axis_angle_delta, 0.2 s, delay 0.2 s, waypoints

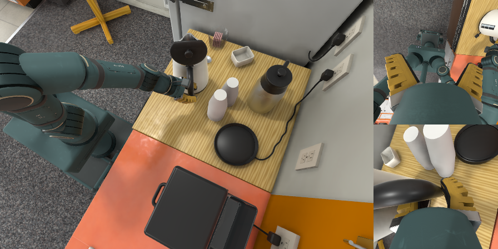R 379 -512 159, 40 -59 -69, -89 -44 -14, 22. L 391 -54 504, 0 0 -100, 0 -100 0, 87. Camera 87 -686 814, 25 19 -95, 48 -87 -5

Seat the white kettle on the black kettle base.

right position: -5.9 1.7 3.5; rotation: 0.11 -0.15 -0.98 9.8; gripper: 0.2
left position: -0.1 0.1 0.0; rotation: -0.63 -0.78 0.04 0.1; gripper: 8.7
